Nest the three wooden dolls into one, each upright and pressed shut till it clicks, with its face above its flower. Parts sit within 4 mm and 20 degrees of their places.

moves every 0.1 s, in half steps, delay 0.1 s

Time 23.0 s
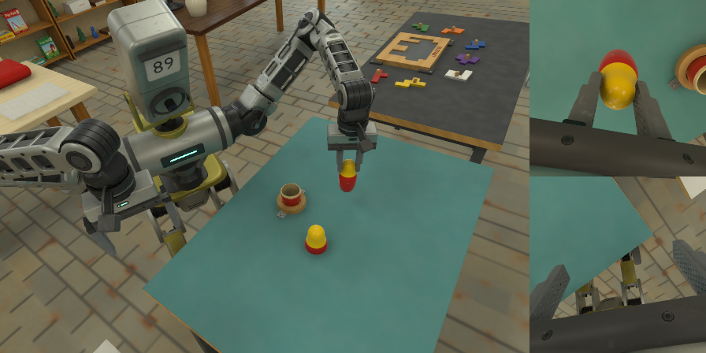C543 R432621341500600500411500454110e363580355 L538650407501600500400501508034e527585477

L398492508501486501500e494498511
L398494508500488503500e494498505
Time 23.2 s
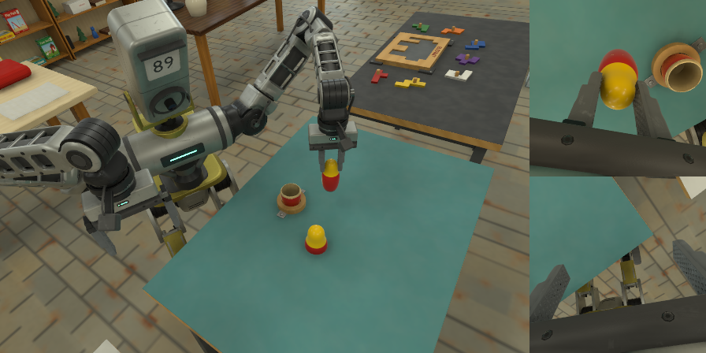C543 R432621341500600500411500454110e363580355 L526649408501600500400501503034e526584479

L401494508499488501500e500500500
L408494509499488501500e497496494
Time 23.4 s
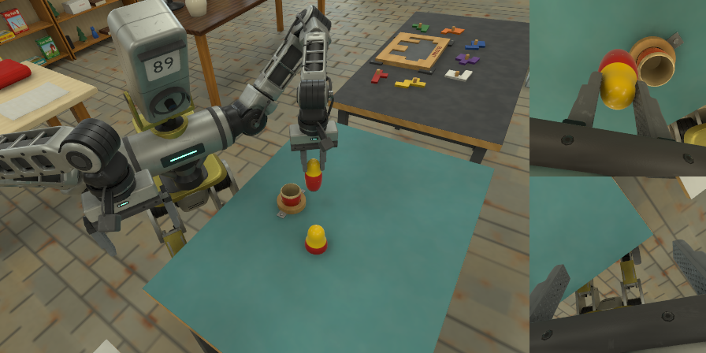C543 R432621341500600500411500454110e363580355 L515648409501600500400501498034e524584480

L430496507500492503500e502498490
L456496503500496503500e509504489
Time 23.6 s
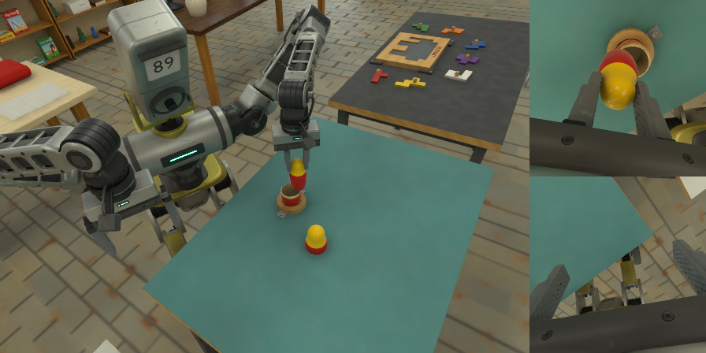C543 R432621341500600500411500454110e363580355 L506648410501600500400501494034e524583479

L480498499e509506492
L494498500
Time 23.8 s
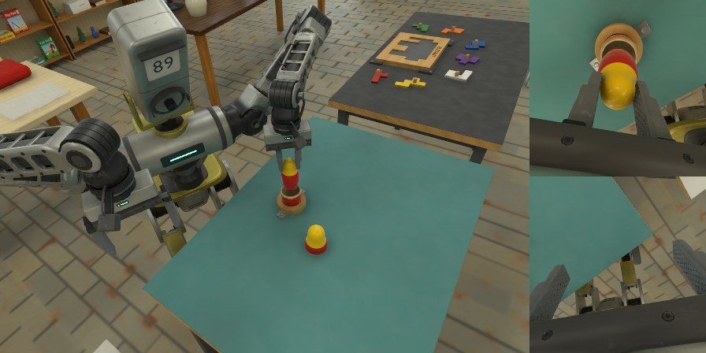C543 R432621341500600500411500454110e363580355 L502647410500600500400500492034e525583478

L500498500500500500500
hold
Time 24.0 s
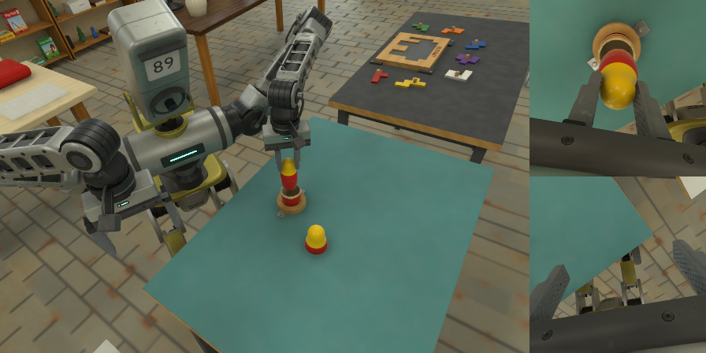C543 R432621341500600500411500454110e363580355 L502647410500600500400500492034e525584478

hold
L503516500
L503534500
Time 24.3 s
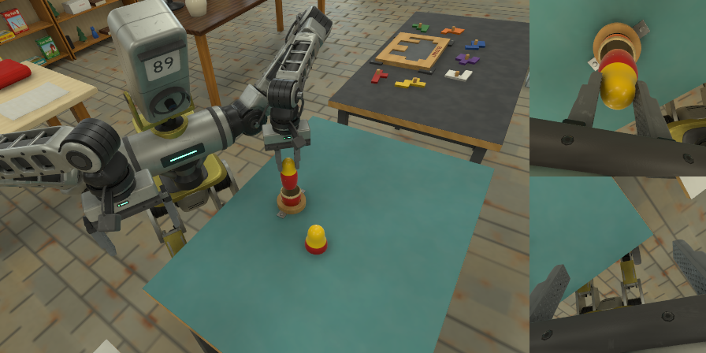C543 R432621341500600500411500454110e363580355 L502647410500600500400500492034e525584478

L500546500
L500552500
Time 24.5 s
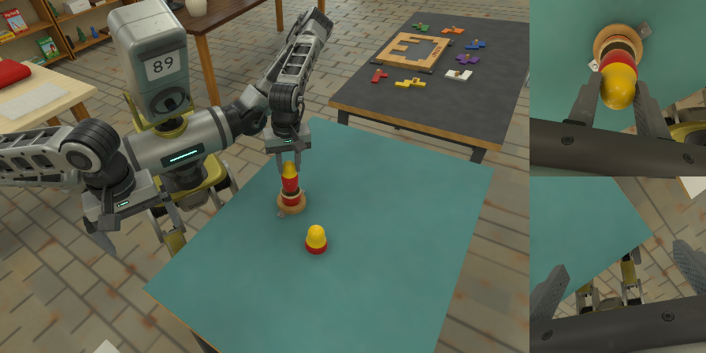C543 R432621341500600500411500454110e363580355 L502651410500600500400500492034e526584477

L500552500
L500544500
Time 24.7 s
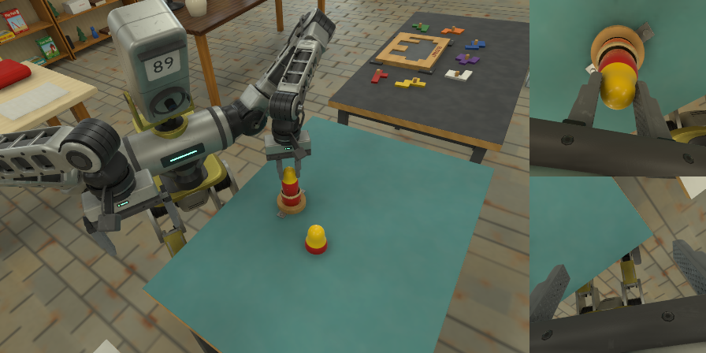C543 R432621341500600500411500454110e363580355 L502657410500600500400500492034e527585476

L500532500
L500522500500500500524
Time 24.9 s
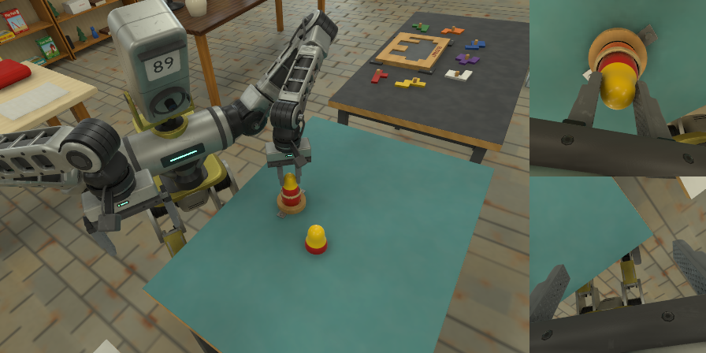C543 R432621341500600500411500454110e363580355 L502662410500600500400500492034e528585474

hold
hold
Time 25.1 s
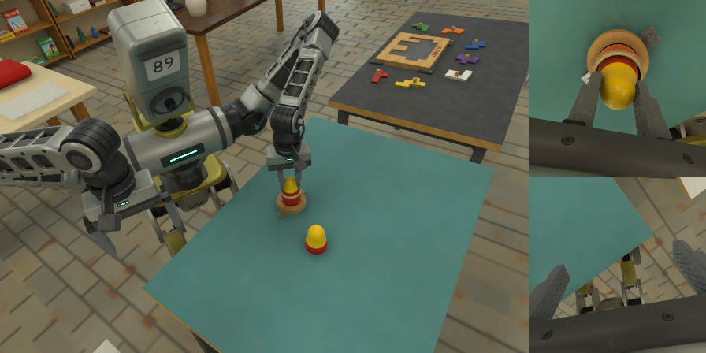C543 R432621341500600500411500454110e363580355 L502664410500600500400500492034e529585473

hold
hold
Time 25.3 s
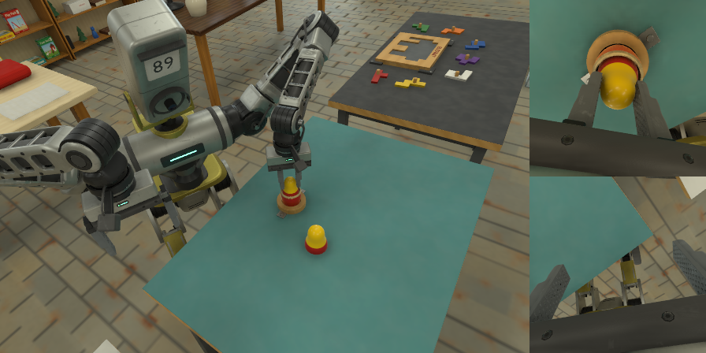C543 R432621341500600500411500454110e363580355 L502664410500600500400500492034e529585473

hold
hold
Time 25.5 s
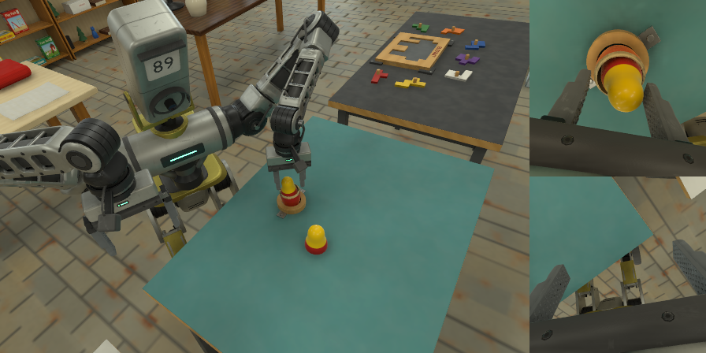C543 R432621341500600500411500454110e363580355 L502665410500600500400500492058e529585473

L500488500
L501470499
